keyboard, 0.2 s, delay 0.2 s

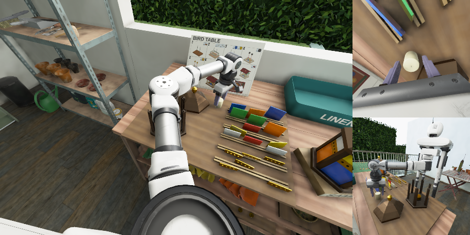R 239 519 578, 0 100 0, -73 0 -69, 57. Base. Camera 576, 0 75 66, 100 0 0

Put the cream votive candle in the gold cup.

> x30
